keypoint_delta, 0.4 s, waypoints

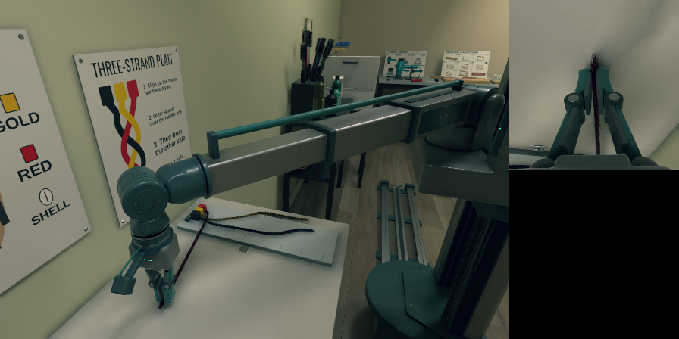R -185 460 406, 1 100 1, -99 1 17, 5. Base. Camera 1271, -1 43 90, 100 2 0

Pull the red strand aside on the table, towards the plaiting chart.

R494515499493500499502500499 B500500500
